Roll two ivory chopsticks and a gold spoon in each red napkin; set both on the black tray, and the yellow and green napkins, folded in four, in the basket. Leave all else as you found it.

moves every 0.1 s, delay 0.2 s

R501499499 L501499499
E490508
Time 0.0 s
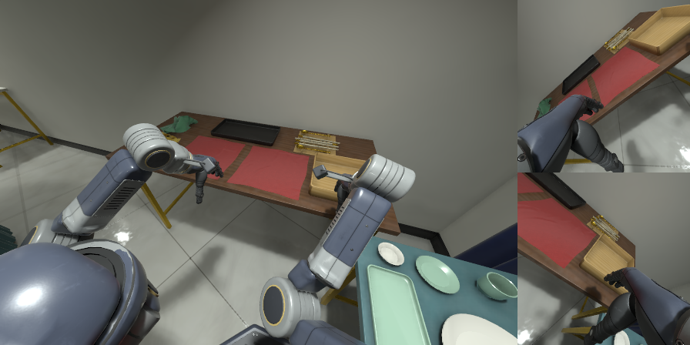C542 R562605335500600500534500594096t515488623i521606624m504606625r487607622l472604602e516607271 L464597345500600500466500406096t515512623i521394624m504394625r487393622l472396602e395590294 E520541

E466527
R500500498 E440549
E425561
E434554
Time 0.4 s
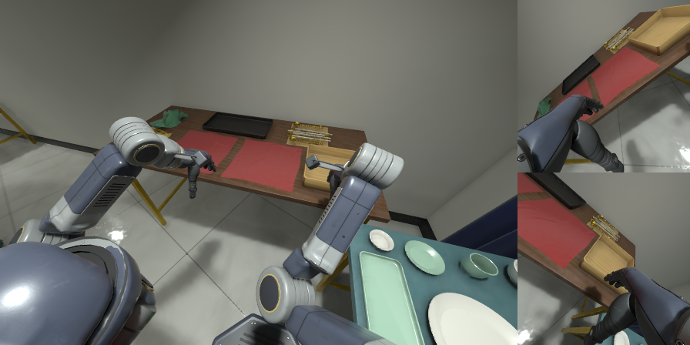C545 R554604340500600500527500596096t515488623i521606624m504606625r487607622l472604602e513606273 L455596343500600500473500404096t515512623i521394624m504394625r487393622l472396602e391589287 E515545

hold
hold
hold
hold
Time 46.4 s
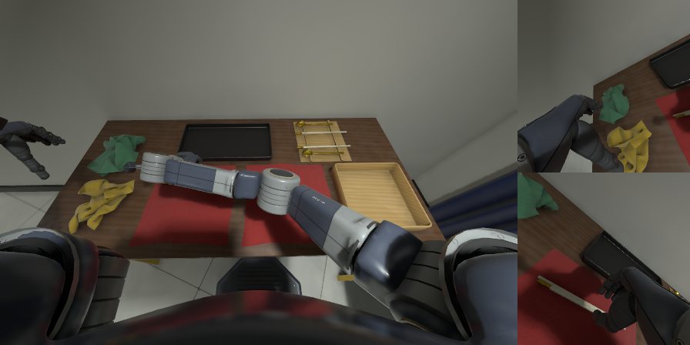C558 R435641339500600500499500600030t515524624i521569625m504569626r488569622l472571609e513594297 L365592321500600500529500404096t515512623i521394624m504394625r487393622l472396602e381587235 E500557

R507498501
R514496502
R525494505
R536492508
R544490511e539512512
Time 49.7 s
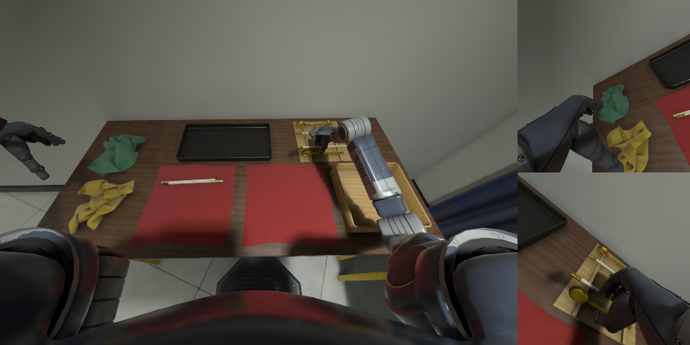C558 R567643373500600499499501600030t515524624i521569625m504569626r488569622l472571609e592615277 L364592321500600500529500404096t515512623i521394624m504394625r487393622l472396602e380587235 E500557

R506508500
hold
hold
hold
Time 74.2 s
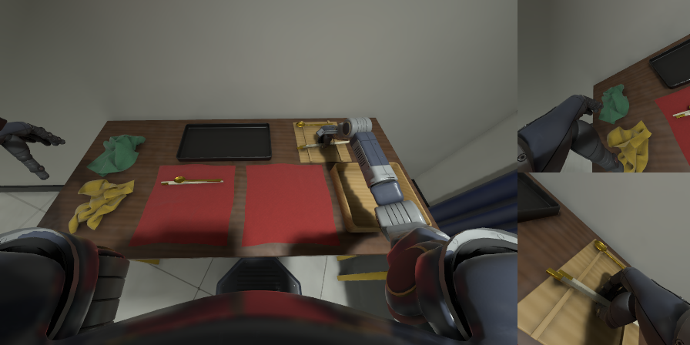C558 R574653386500600500489500599011t516537622i520561624m504563624r488563622l472563609e591611284 L364592321500600500530500404096t515512623i521394624m504394625r487393622l472396602e380587235 E500557

Rt500506498l500498500
R501501498t501508497i500494498m500498499r500498500
hold
Rt501509497i500493498m500497499
Rt500509497r500498499
Rm500498500
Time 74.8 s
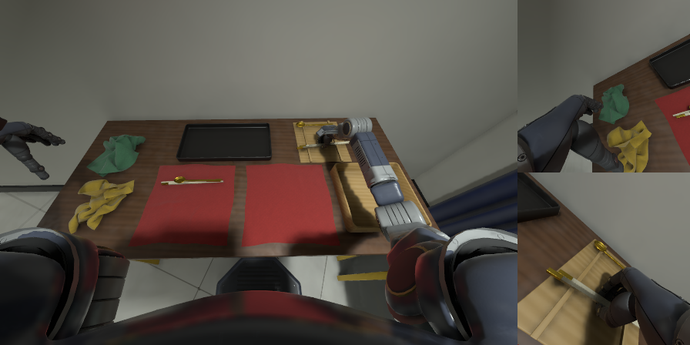C558 R574653386500600500489500599010t516537623i521561625m504562624r487562622l472559609e591611284 L364592321500600500529500404096t515512623i521394624m504394625r487393622l472396602e380587235 E500557

Ri500493498
Rl500499500
Rm500498499r500499500
Ri500492498
hold
Rt500510497
Rr500498499
hold
hold
Rr501499500
hold
Rr500499500
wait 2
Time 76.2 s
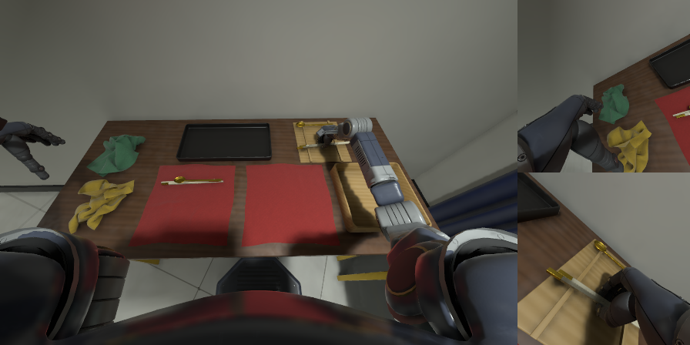C558 R574653386500600500489500599010t516537623i521560625m504562625r487562622l472558609e591611284 L364592321500600500530500404096t515512623i521394624m504394625r487393622l472396602e380587235 E500557

hold
hold
hold
Ri499492497
Rm500498500
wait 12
Rt501511496
hold
hold
hold
Ri500491497
hold
hold
hold
hold
Ri499491497
hold
hold
hold
Rt500508497i500493498
Rt500510497i500492498
hold
Rt501511496
R500501498i500491497
hold
hold
hold
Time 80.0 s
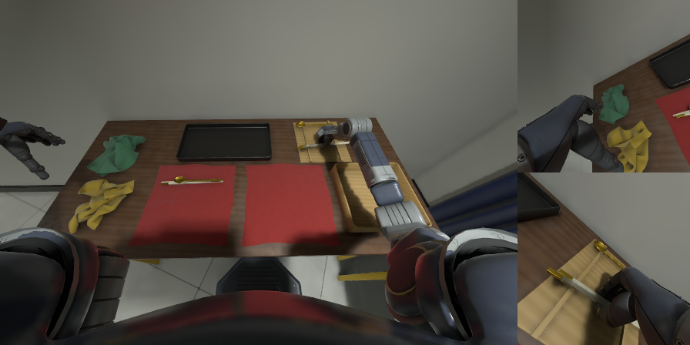C558 R574653386500600500489500599010t516537623i521560625m504561625r487562622l472558609e591611284 L364592321500600500529500404096t515512623i521394624m504394625r487393622l472396602e380587235 E500557

hold
hold
hold
hold
hold
hold
hold
hold
hold
hold
Rm501497499
hold
Rt500511496m500498499
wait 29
Rt500509498i499493498m500499500
Rt501511496i499492497m500498499
hold
Rt501512496i500491497m501497499l501499500
hold
Rl500499500
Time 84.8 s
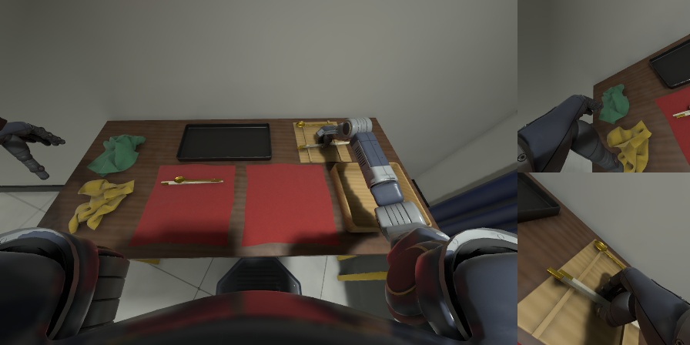C558 R574653385500600500489500599009t516537623i520560625m504561625r487562622l472558609e591611284 L364592321500600500529500404096t515512623i521394624m504394625r487393622l472396602e380587235 E500557

hold
Ri500490497
hold
hold
hold
hold
hold
hold
hold
hold
hold
hold
hold
Rm499498500
hold
hold
hold
hold
hold
hold
hold
Rt501513496
hold
hold
hold
Rm501497499
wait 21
Rt501513495
hold
hold
hold
hold
hold
hold
hold
hold
hold
R501500499
R500496498
R500491497
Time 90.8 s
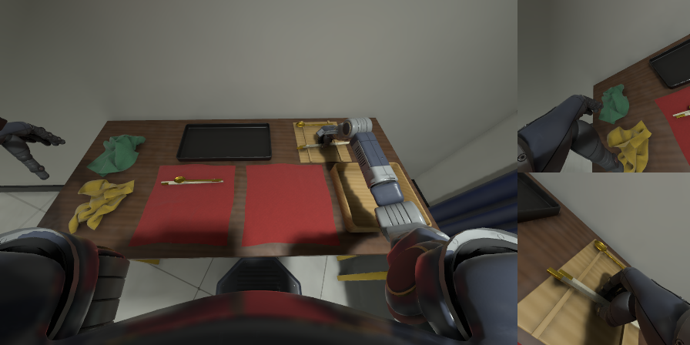C558 R574653386500600500489500599009t516537623i521560625m504561626r487562622l472557609e591611284 L364592321500600500530500404096t515512623i521394624m504394625r487393622l472396602e380587235 E500557

R500484496
R500480495
R499482494
R498486494
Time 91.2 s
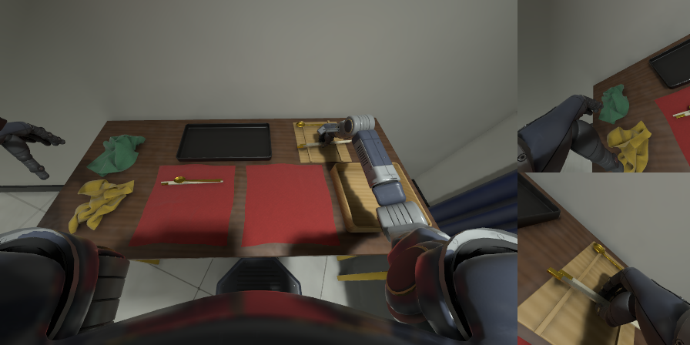C558 R574648384500600500489500599009t516537623i521560625m505561626r487562622l472557609e592611283 L364592321500600500529500404096t515512623i521394624m504394625r487393622l472396602e380587234 E500557

R495492492
R491496489500501500500
R485498485
R481498482500501500500e498507491
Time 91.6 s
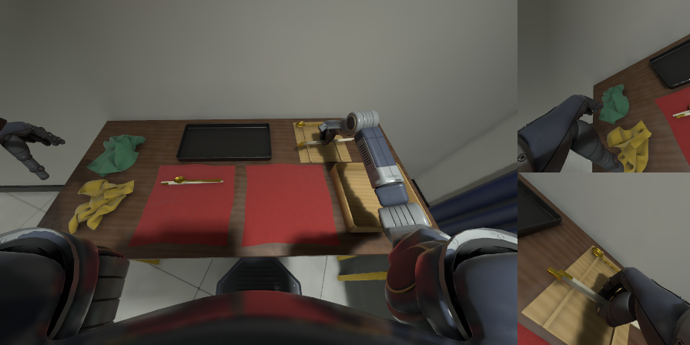C558 R572643381500600500489500599009t516537623i521560625m505561626r487562622l472557609e593611282 L364592321500600500530500404096t515512623i521394624m504394625r487393622l472396602e380587234 E500557

R476498479500502501500
R472498476
R469499475500501500500
R468499474500502500500
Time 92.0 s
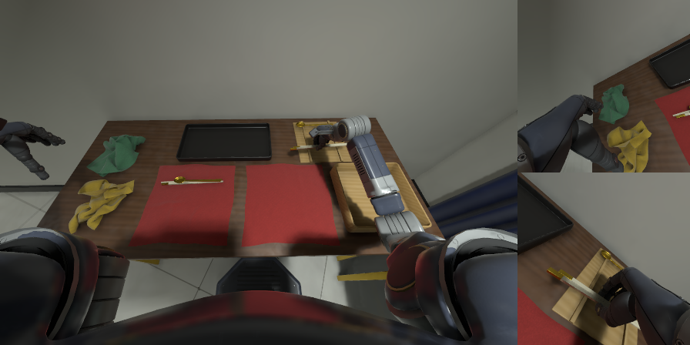C558 R562642374499600500492500600009t516537623i521560625m505561626r487562622l472557609e591615278 L364592321500600500530500404096t515512623i521394624m504394625r487393622l472396602e380587235 E500557

R467499473499502500500
R468499473499502500500
R470499474500502500500e490508493
R472499475500502500500
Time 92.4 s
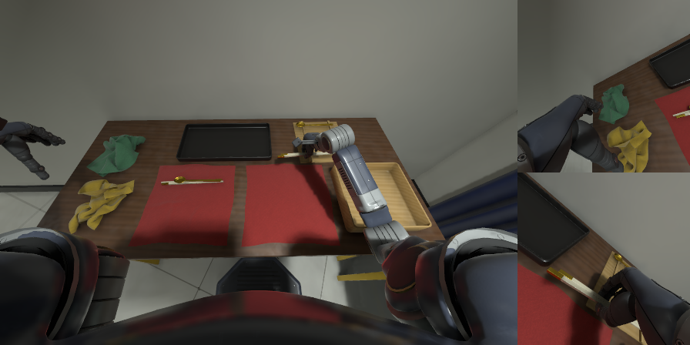C558 R550642364500600500494500600009t516537623i521560625m505561626r487562622l472557609e586621273 L364592321500600500529500404096t515512623i521394624m504394625r487393622l472396602e380587235 E500557

R475499477
R478500479
R482501481500501500500t502512495
R484503482
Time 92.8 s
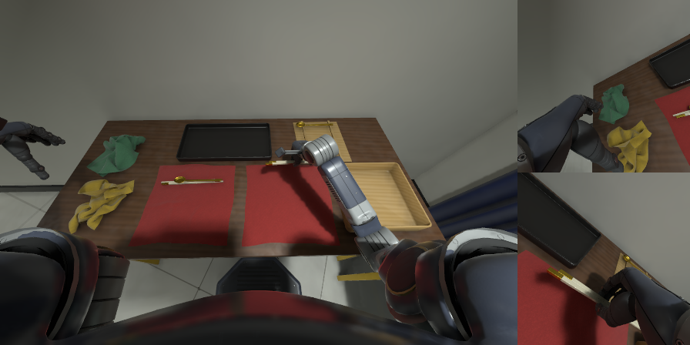C558 R537642353500600500497500600009t516537623i521560625m505561626r487562622l472557609e581624270 L364592321500600500530500404096t515512623i521394624m504394625r487393622l472396602e380587235 E500557

R484506482499501500500m499497499
R486508482t501512496
R487510484
R489511486t500512496
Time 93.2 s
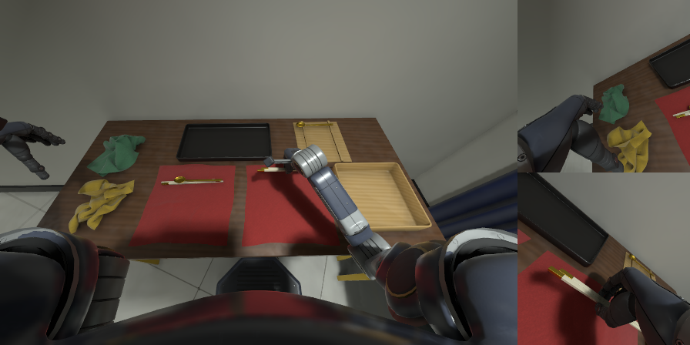C558 R529644345500600499499501600009t517537623i521560625m504561625r487561622l472557609e577627266 L364592321500600500530500404096t515512623i521394624m504394625r487393622l472396602e380587235 E500557

R492510489500501500500t501512496m501498499r500497499
R496509492r500498499
R499509496e498502491
R500508498r500499500e499501493
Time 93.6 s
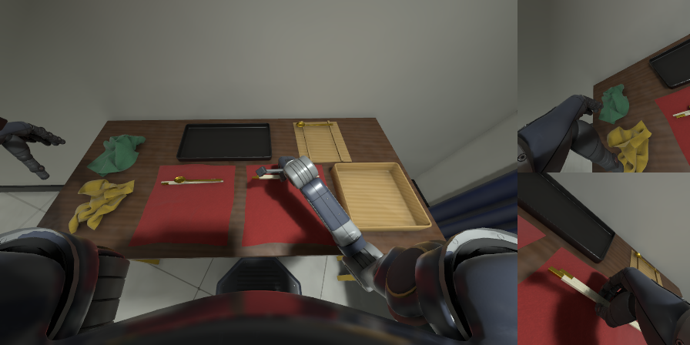C558 R524648339500600499499501600009t517537623i521560625m504561625r487560622l472557609e572630261 L364592321500600500530500404096t515512623i521394624m504394625r487393622l472396602e380587235 E500557

R501508499r501500500e498502494
R501507499e498502494
R501506499r500499500e499501496
R501504499r500499500
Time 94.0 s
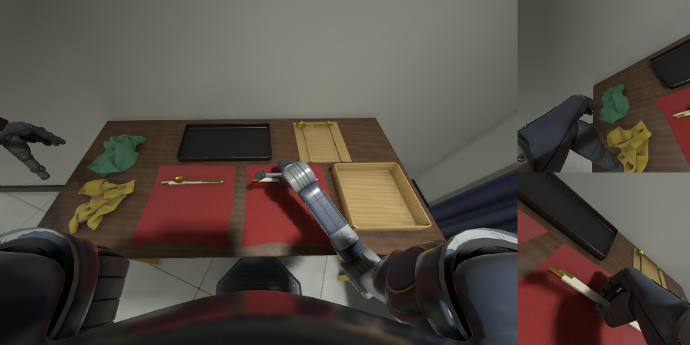C558 R524652339500600499500501600009t517537623i521560625m504561625r488561622l472557609e571631257 L364592321500600500529500404096t515512623i521394624m504394625r487393622l472396602e380587235 E500557

hold
Rt500512496
hold
hold
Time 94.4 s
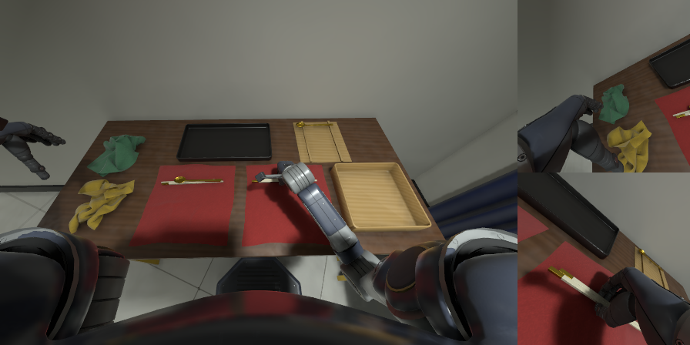C558 R524654339500600499500501600009t517537623i521560625m504561625r488561622l472557609e570631256 L364592321500600500530500404096t515512623i521394624m504394625r487393622l472396602e380587235 E500557

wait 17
Rm500497499r499500500
hold
hold
Rr501499500
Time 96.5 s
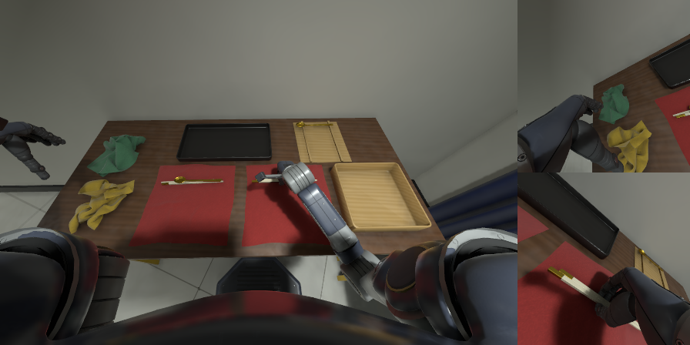C558 R524654339500600499500501600009t517537623i521560625m504561625r487561622l472557609e570631256 L364592321500600500529500404096t515512623i521394624m504394625r487393622l472396602e380587235 E500557

Rr501499500
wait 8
R501500499t500512496
R502501499
R503502499
Rt500511496i500491497m500496498r500496499
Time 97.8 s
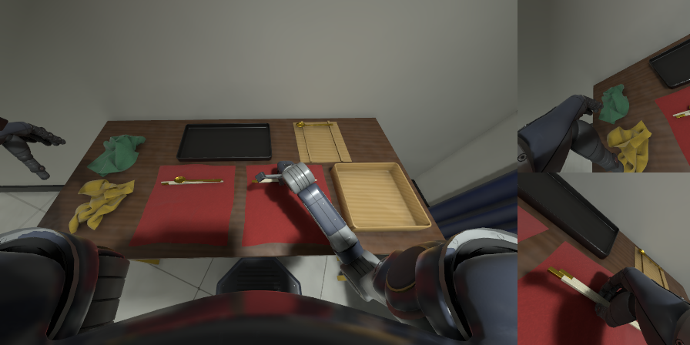C558 R524654339500600499500501600009t516537623i521560625m504561625r488561622l472557609e570631256 L364592321500600500529500404096t515512623i521394624m504394625r487393622l472396602e380587235 E500557

R502501499t500511497
hold
Rr500497499
Rt500512496l500499500
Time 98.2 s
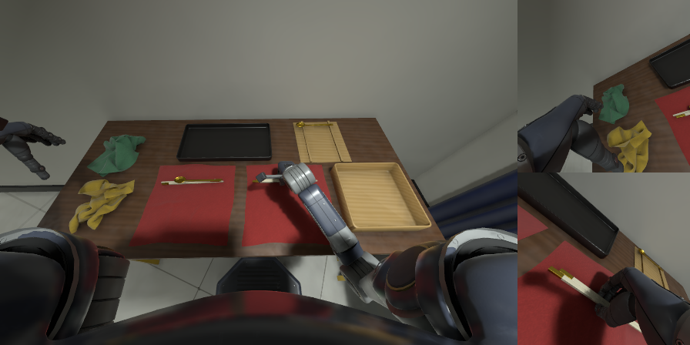C558 R524654339500600500499500600009t516536624i521560625m504560625r488559622l472557609e570631255 L364592321500600500530500404096t515512623i521394624m504394625r487393622l472396602e380587235 E500557

hold
Rm500497499
Rt500507498i499496499m500499500r500501499l500503500
Rt499497500i500503500m500505501r500505500l500509500
Rt499490500i500508500m500508500r500505500l500513500
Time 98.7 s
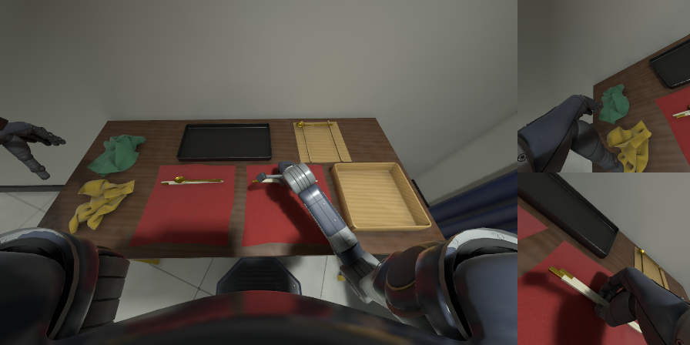C558 R524654339500600500499500600009t516536624i521560625m504560625r487559622l472556609e570631255 L364592321500600500529500404096t515512623i521394624m504394625r487393622l472396602e380587235 E500557

Rt499490500i500509500m500508500r500508500
Rt499490500i500508500m500507500l501506500
Rt499493501i500507501
Rm500503501l500501500
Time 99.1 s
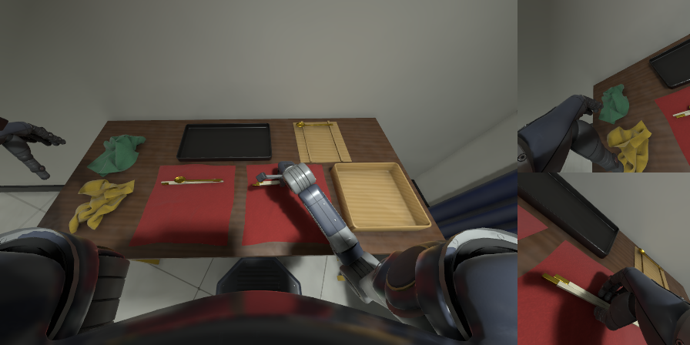C558 R524654339500600499499501600019t516530624i521563625m504565625r487564622l472567610e570631255 L364592321500600500529500404096t515512623i521394624m504394625r487393622l472396602e380587235 E500557

Rt500499501r500498500l500498500
Rt501506499i500499500m500499500r500496500l500496500
Rt501511498i500497500m500498500
Rt501511497i500496499m500497499
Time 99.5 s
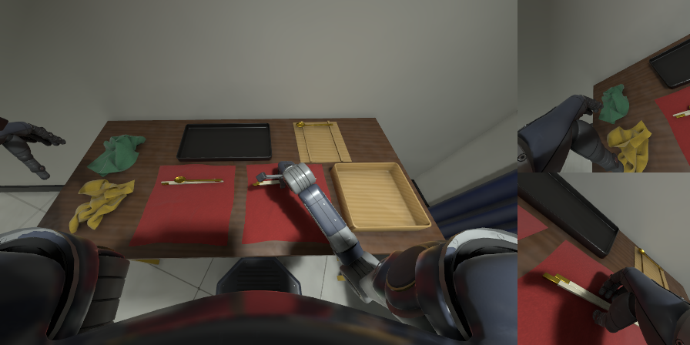C558 R525654339500600499500501600030t515524624i521568625m504570625r487568621l472570610e570631255 L364592321500600500530500404096t515512623i521394624m504394625r487393622l472396602e380587235 E500557

Rt500506499r500498500l500498500
Rt499492502i500503501m500500501r500504500l500504500
Rm500501501
R501500499i500505501
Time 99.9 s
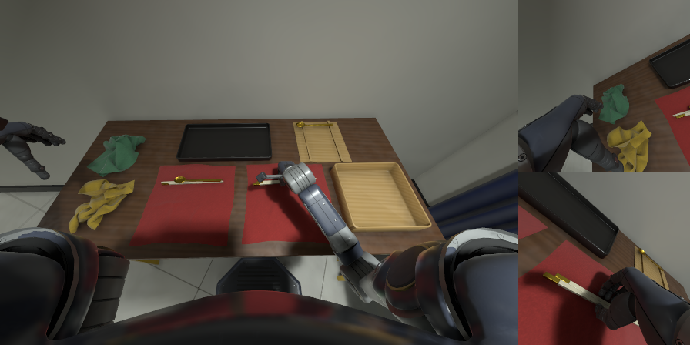C558 R525654339500600499500501600017t516535622i521565624m504567624r487565621l473567610e570631255 L364592321500600500529500404096t515512623i521394624m504394625r487393622l472396602e380587235 E500557

R502496500m500501500
R502490501t500498500i500504501
R502482502i500501500
R502476503i500498500
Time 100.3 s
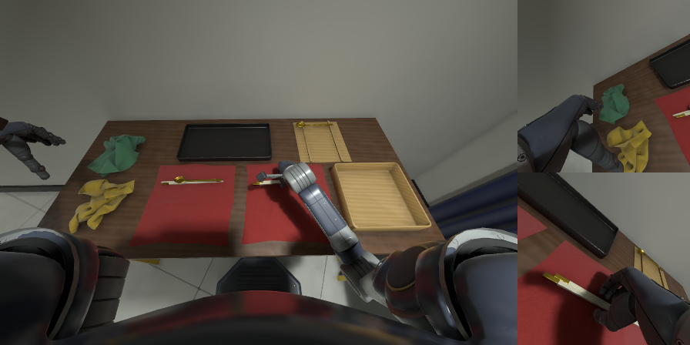C558 R525653339500600499500501600028t515526624i521570625m504568625r487569621l473571610e570631256 L364592321500600500530500404096t515512623i521394624m504394625r487393622l472396602e380587235 E500557

R502476505
R502480506
R505487508501500501500
R508492511
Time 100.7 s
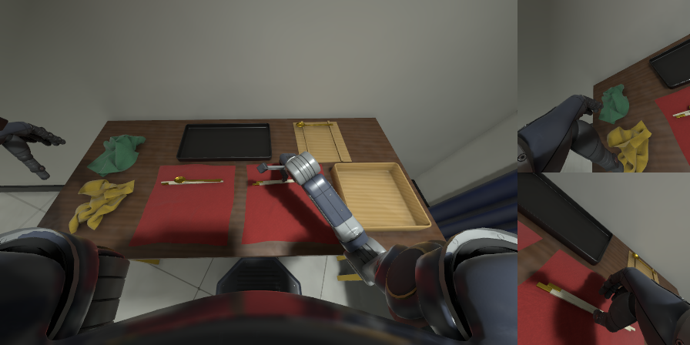C558 R525644341500600499500501600029t515525624i521568626m504568625r487569621l473571610e574629264 L364592321500600500529500404096t515512623i521394624m504394625r487393622l472396602e380587235 E500557

R511495516501500500500
R514497521502499500500e510492513
R518497526503500500500
R521497529503500500500
